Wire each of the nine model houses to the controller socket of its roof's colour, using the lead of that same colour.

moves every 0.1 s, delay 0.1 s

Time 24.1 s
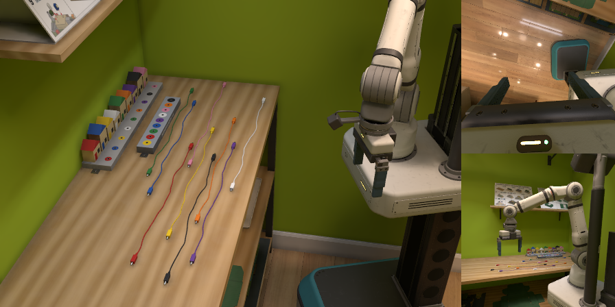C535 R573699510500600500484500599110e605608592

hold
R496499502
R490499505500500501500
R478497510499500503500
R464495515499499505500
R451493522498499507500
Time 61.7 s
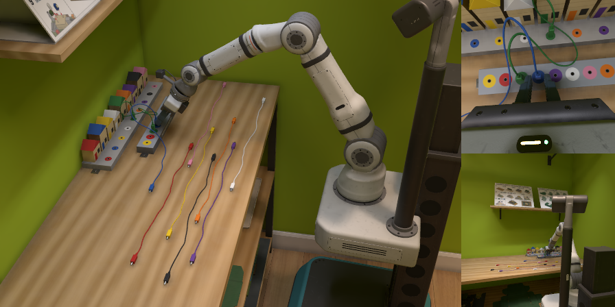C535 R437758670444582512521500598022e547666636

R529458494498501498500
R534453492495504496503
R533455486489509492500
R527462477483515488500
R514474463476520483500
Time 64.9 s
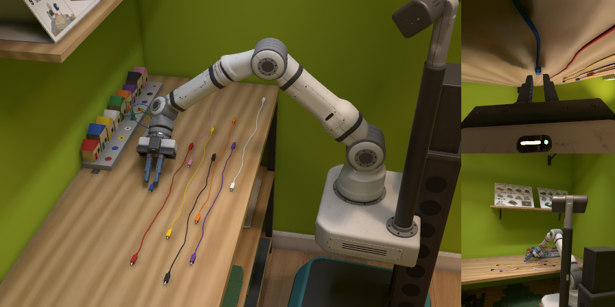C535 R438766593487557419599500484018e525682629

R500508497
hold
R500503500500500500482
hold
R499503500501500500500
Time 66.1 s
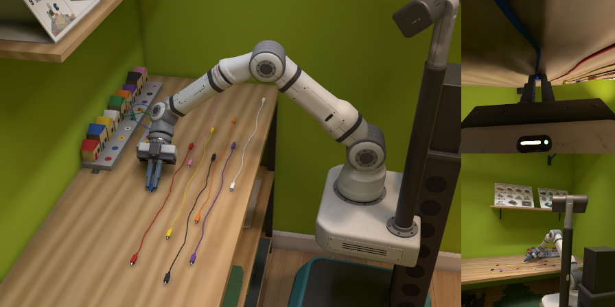C535 R438768592487557419599500484010e523684628

R500479501504498502500
R501467502507494505500
R501458504513489509500
R500453505518484513500
R500449508524480517500
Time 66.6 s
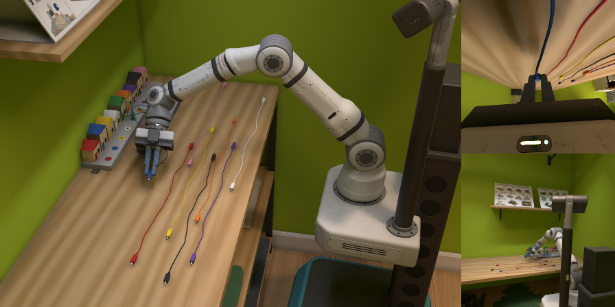C535 R438755593490566426599510495010e528678627

R498450511528477519500
R494457519529476520500
R488466527529476520500
R482478538528476520500
R476486546529476520500
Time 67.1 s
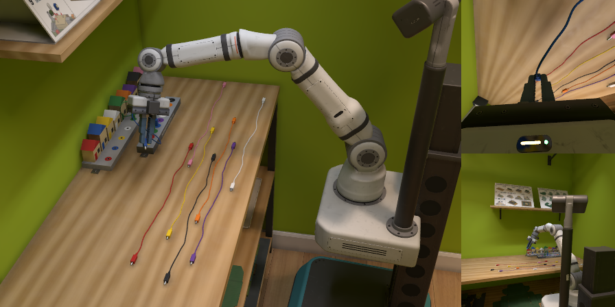C535 R435733602487591460584532544010e536671621

R472493553529476520500
R470495556530475521500
R470499554529475521500
R471504549528477520500
R471517539525480518500
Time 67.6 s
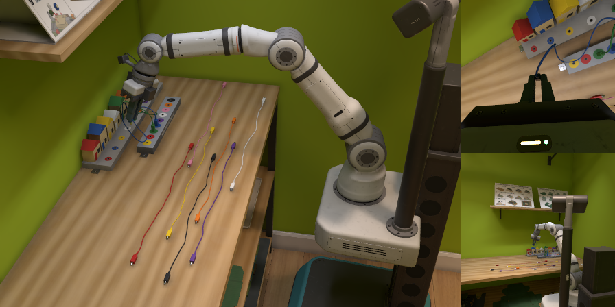C535 R421730628463593497544520587010e536671622

R471529528522482516500
R472543517515487511500
R476550509509493507500
R481549505
R487541502501499501500
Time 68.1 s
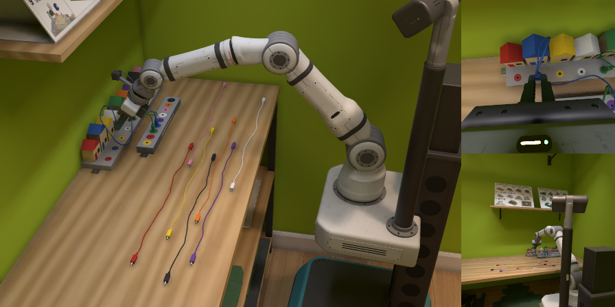C535 R408747639444582512520500598010e532675624

R493527502
R497516501
hold
hold
R500500500
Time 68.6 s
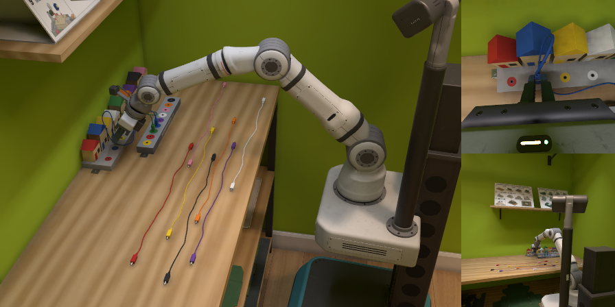C535 R405757640444582511520500598010e526680625

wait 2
R500503500
R500505499
R500507499
R500506499
hold
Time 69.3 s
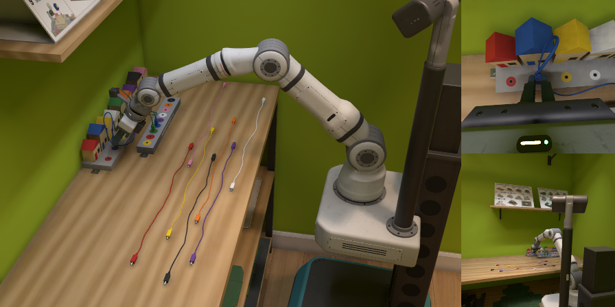C535 R405760639444582511520500598010e526681625

hold
hold
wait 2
R501500505
R502500510
R503500514
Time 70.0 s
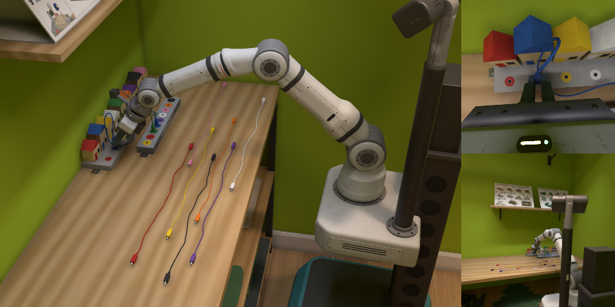C535 R405760640444582511520500598010e526681625

R503500512
R501500502
R499500491
R498500486
R498500488
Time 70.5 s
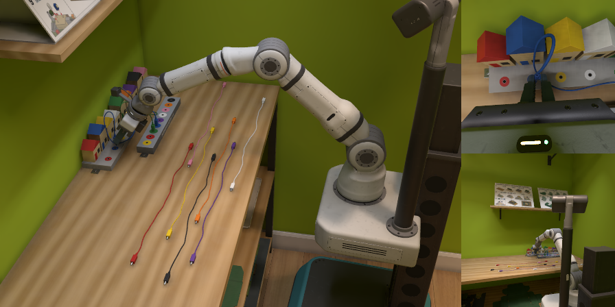C535 R405760642444582511520500598010e526680626

R499500494
R499499497
R500499499
hold
hold
R500499501
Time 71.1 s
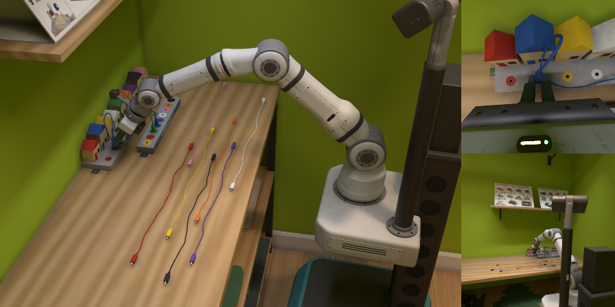C535 R405760639444582511520500598010e526681624

hold
R500502501
R500505500
R500508500
R500509500
R500513500
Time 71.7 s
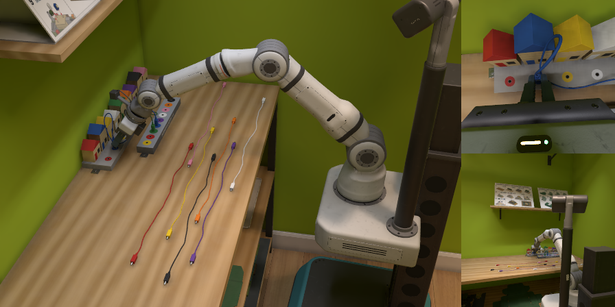C535 R405761639444582511520500598010e525681625

R500517500500500499500
R499519500
R499521500
R499519500
hold
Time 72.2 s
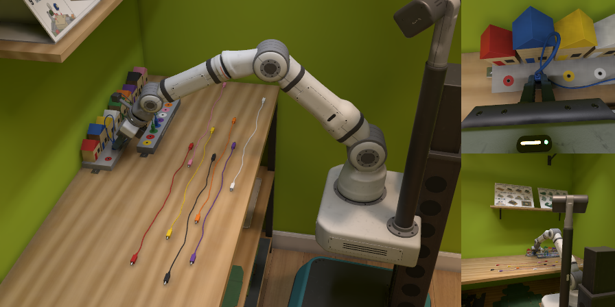C535 R405763639442580512520500598010e525681624

hold
R500511500
R500506500
R500501500
R500498500
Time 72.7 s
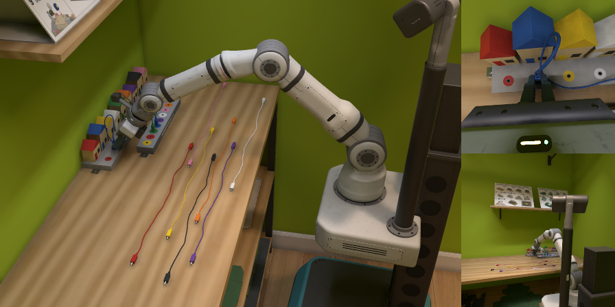C535 R405763639442581512520500598010e525681624

hold
hold
R500499500500500500512
hold
hold
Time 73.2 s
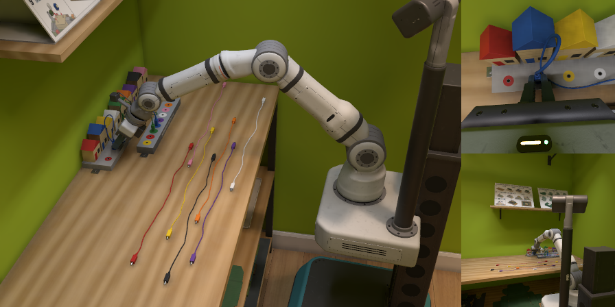C535 R405763639444582511520500598010e525681625

R502499500
R504496500
R507491499
R514479497
R523468495
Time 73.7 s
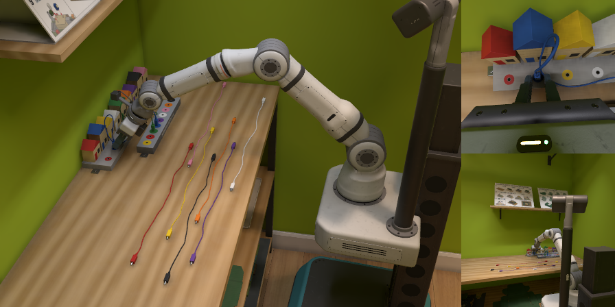C535 R406761639444582511520500598022e526680624

R532455494501499499500
R537449493502498497503
R538449493505493492500
R538455494510488485500
R536468495515482477500
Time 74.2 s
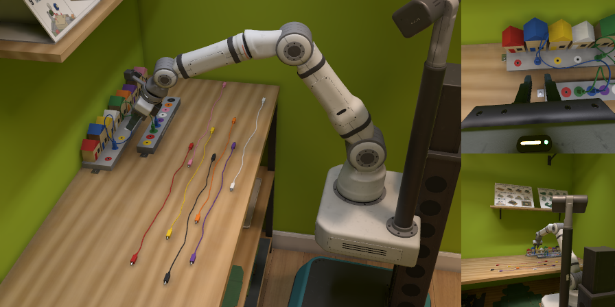C535 R421740636447584512516496599025e542666622

R535481496518478472500
R536493497519475469500
R539501498520475469500
R539509499521475469500
R536514500521475468500
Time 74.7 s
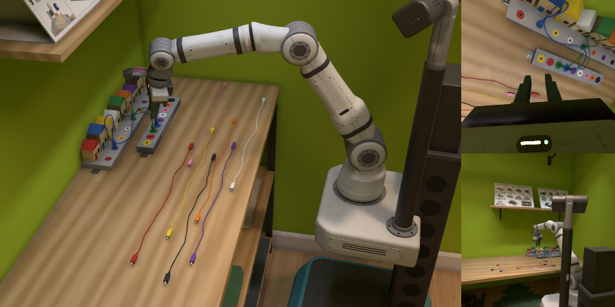C535 R439731634482595525471470591025e543666618

R531520501521474468500
R527525502520474468500
R524529502521474468500
R520531502521475468500
R516532502519477471500
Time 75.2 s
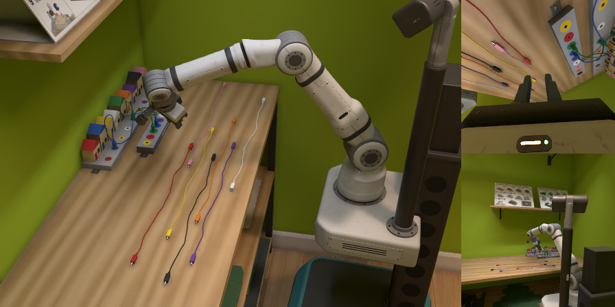C535 R455741634513581557420474555025e538670611

R514532504516481476500
R510532506512486483500
R507530506507491490500
R503524505503496495500
R502516504
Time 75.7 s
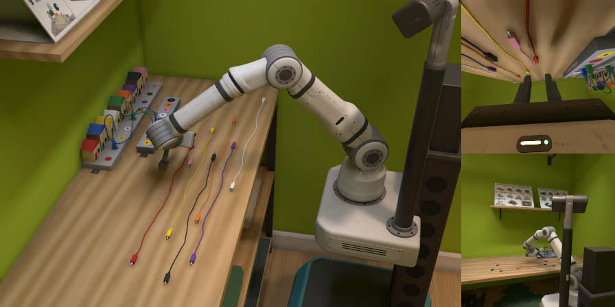C535 R461757636518558579403498524025e531676605

R500508502
hold
R500500500
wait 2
R502502505500500500493
R503505511
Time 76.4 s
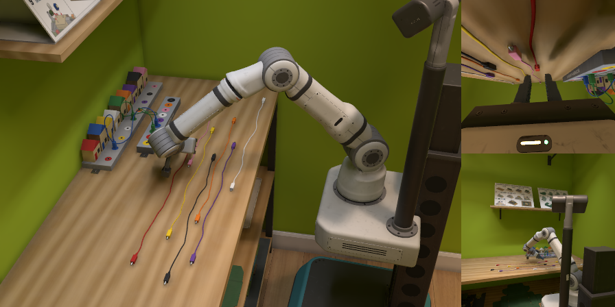C535 R462761637519557580403500523025e529678605

R505508519
R506511523500499500500
R505513519
R503514512
R501511505
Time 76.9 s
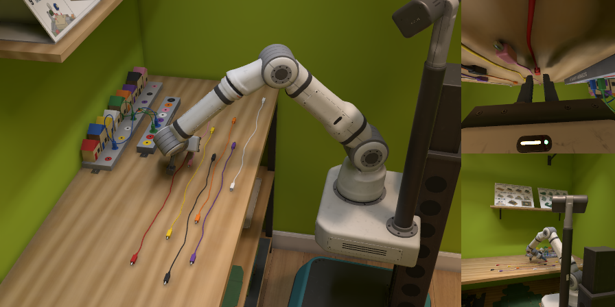C535 R464766646518558580402500522018e529677609

R501507503
hold
R500504502500500500482
hold
hold
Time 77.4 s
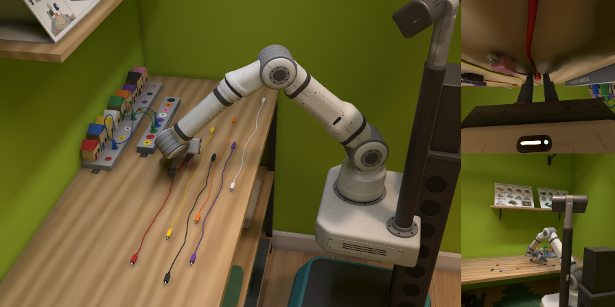C535 R464768647518557580402500522018e528678609

hold
R499504501
hold
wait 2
R499499501
R499493501499500501500
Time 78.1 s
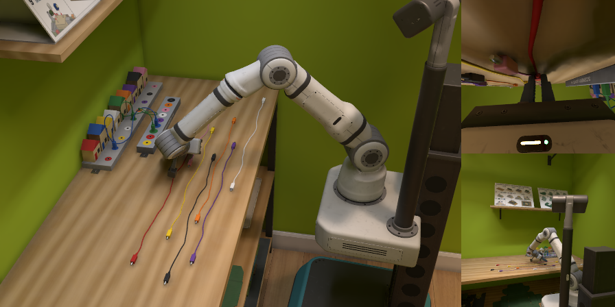C535 R465768647518557580403500522010e528678609

R498482499497502504500
R496470496495505507500
R492461493492510513500
R487457491488516518500
R481455488484521524500
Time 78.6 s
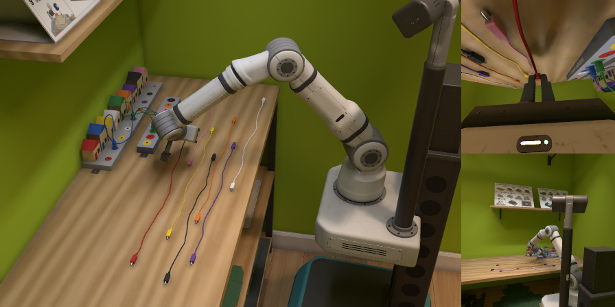C535 R462756645518566573406490532010e533674611

R477454485481523528500
R472458484480524530500
R468462482480525530500
R461472480480525530500
R455481478480524529500
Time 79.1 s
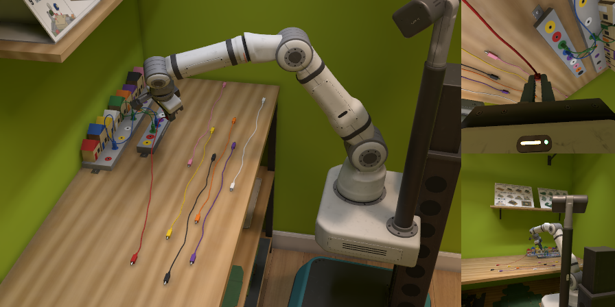C535 R446733636500592539445467577010e539668616

R450488477481523529500
R447493477481524529500
R447498477481524530500
R448504479481524530500
R452516485482522527500
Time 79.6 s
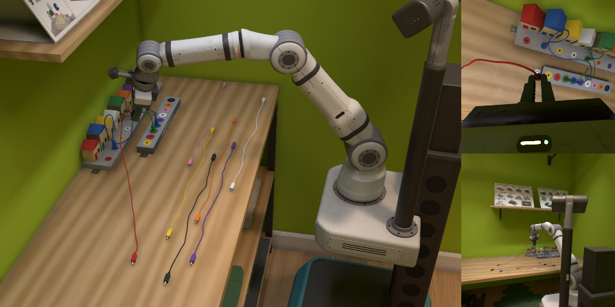C535 R423730626467593518492479597010e536671617

R458530491485518523500
R466544498490512516500
R473550501494507510500
R480549503
R486541503
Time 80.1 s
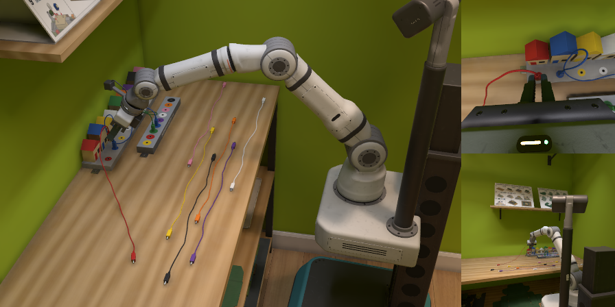C535 R405747624444582511520500598010e530676618

R493526501
R498515501
R500506500
hold
hold
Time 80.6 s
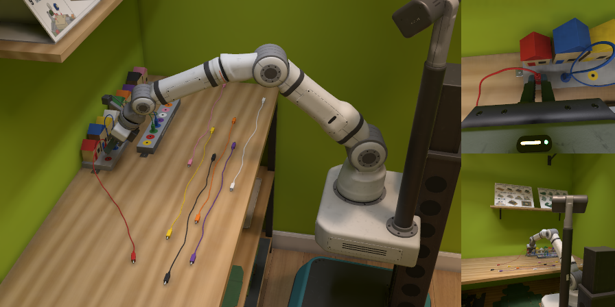C535 R402757625444582511520500598010e525681618

hold
R500503500
R500506500
R500508500
R500508500
R500507500
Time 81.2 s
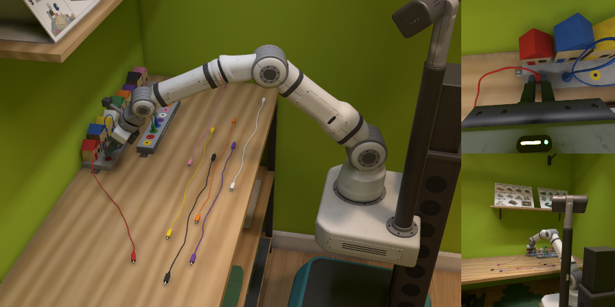C535 R402759624444582511520500598010e524682618

R500507500
R500507500
R500511500500501500500
R500515501
R500519501
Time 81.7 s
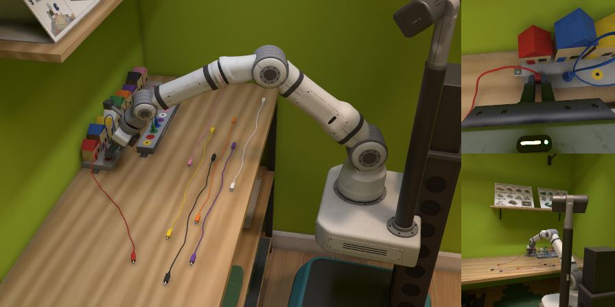C535 R402761624442581512520500598010e524682618

R499523501
R499519501
R499519501
hold
hold
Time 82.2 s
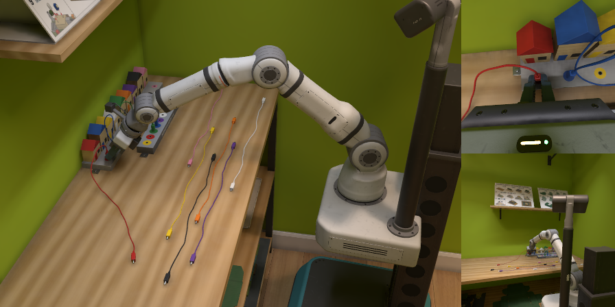C535 R402763624441580512520500598010e523683618

R500512500
R500506500
R500502500
R500499500
R501498500
hold
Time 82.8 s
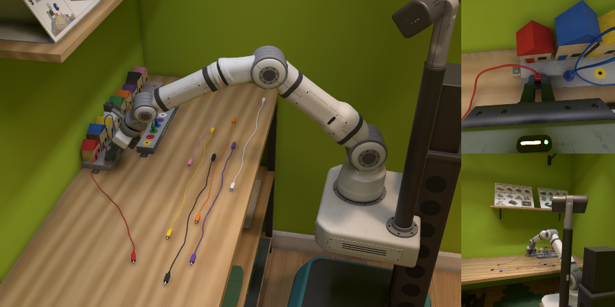C535 R402763624443581511520500598010e523683618

hold
R501499500500500500512
R501500500
hold
R501499500
R503495499
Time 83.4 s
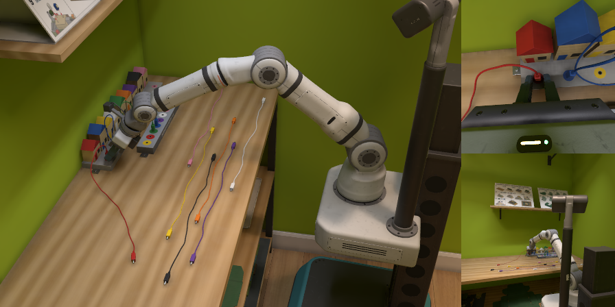C535 R402763624443582511520500598022e523683618

R507490499
R515479497
R522468496
R531456494500500499500
R536450492498501498503
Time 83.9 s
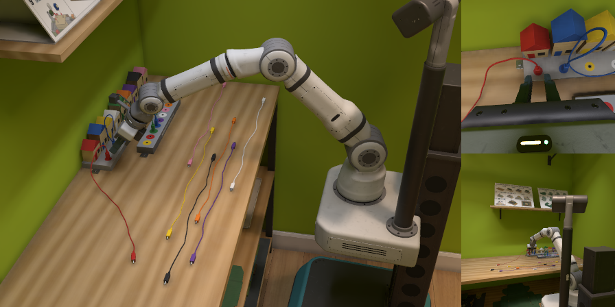C535 R409753623443581511520500598022e529677617

R538449488494505494500
R538454481489509490500
R532467468482514484500
R525481454477518479500
R516497440474520476500
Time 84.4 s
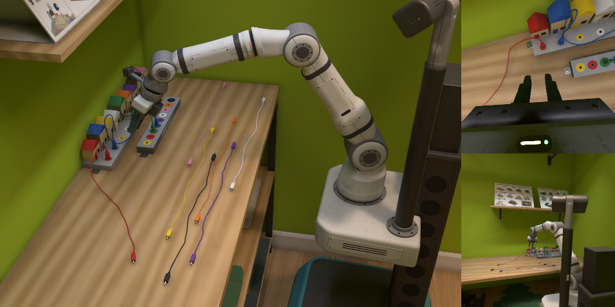C535 R426731613458591503535514592025e544665616

R511509430473521475500
R508516425472522474500
R507520423471522474500
R506524423471522474500
R506525424471522474500
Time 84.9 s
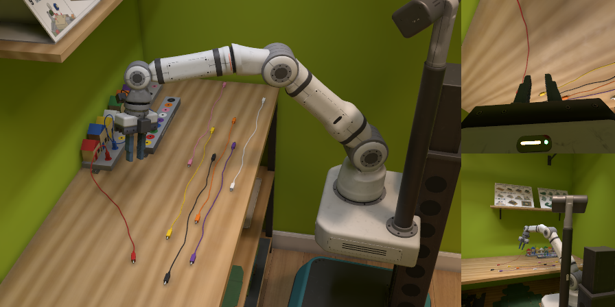C535 R431737578493594467575527561025e529677610

R504525424471522474500
R503525426471522474500
R502527432473521477500
R502529440477518480500
R501530456484513486500
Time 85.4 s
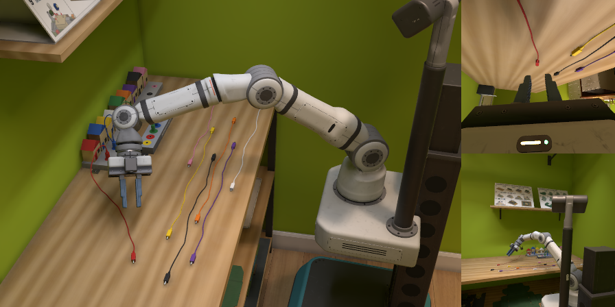C535 R433750542507568427598509518025e519690603

R500528470490508492500
R500523484495504496500
R500516492
R500509498
hold
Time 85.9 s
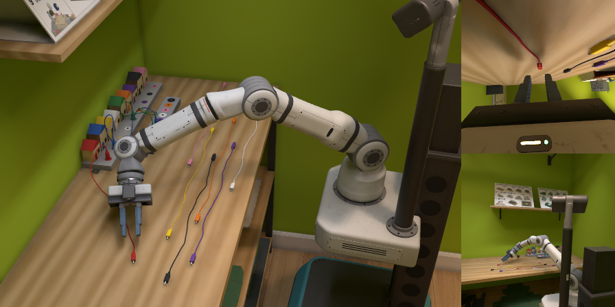C535 R433761531506558419600500508025e515696599

hold
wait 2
R501502494500499500493
R502505487500498500500
R504509479500497500500
R505511476500497500500
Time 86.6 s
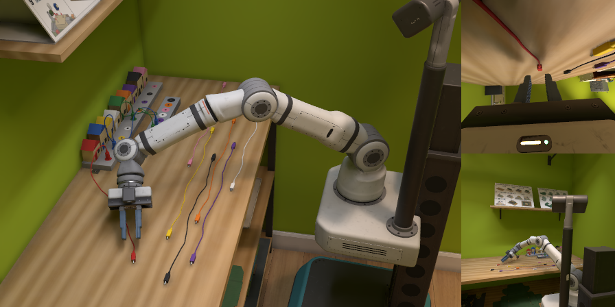C535 R433762529507558419600500509021e515698598

R504512480
R503513487
R501511494
R501507498
R500504499
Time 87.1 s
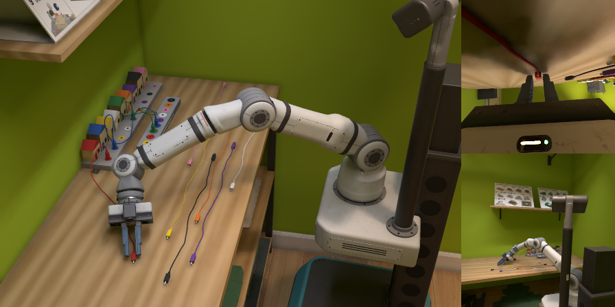C535 R435768521510558419599500512018e513702593

hold
R500502500500499500500
R500502500500499500482
hold
hold
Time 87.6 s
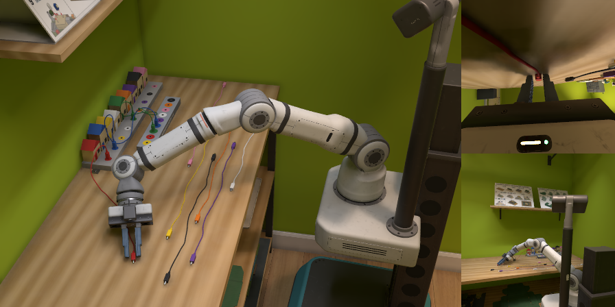C535 R435768520510557419599500512018e513703593

hold
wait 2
R500497500
R500491501
R500481507502499502500
R499473516504497504500
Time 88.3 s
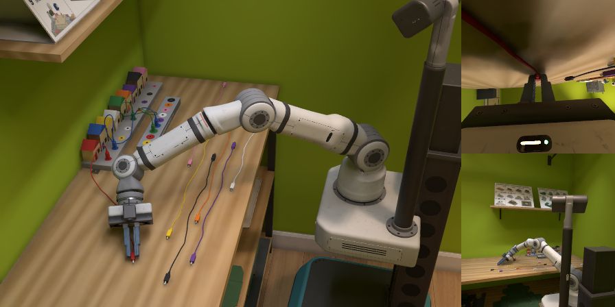C535 R435767520510557419599500512010e513702593

R498468532508494507500
R497468547511491510500
R496469560514489514500
R495471566516487515500
R495472568517487516500
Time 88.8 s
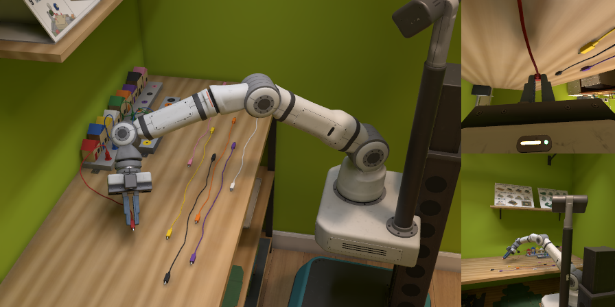C535 R434753538510570429596511524010e517693600

R495473569518487515500
R495472570518487516500
R494472570518486516500
R493474572517486516500
R492478573517486516500
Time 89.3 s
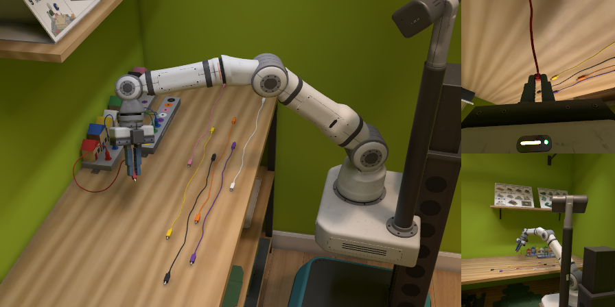C535 R431739573501589455582525551010e523683610

R492483573517487516500
R492487572517487516500
R492490574518487516500
R491491576518486516500
R491491577518486516500
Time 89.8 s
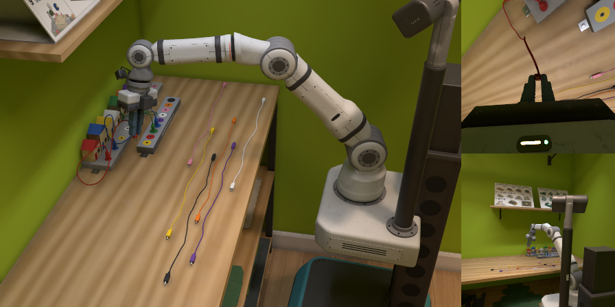C535 R427730610483597480560526575010e531675619

R491492576517487516500
R492496570517487516500
R494502562517487516500
R499516547517488515500
R504532533515489514500
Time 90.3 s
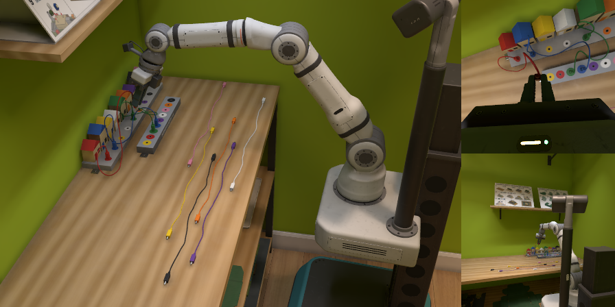C535 R424727645460591502535513593010e540669628

R511547516512491511500
R516553504508493508500
R517549497504496504500
R514538497502499502500
R508526498
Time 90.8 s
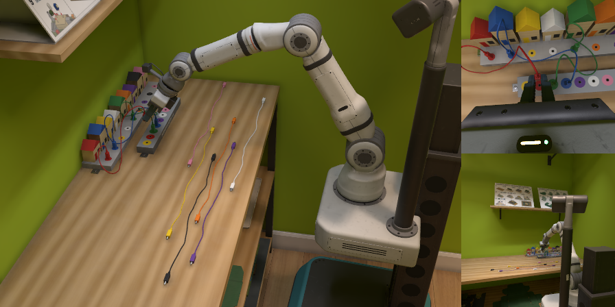C535 R430748654444582511520500598010e547664629

R503515499
R501507500
R500502500
hold
hold
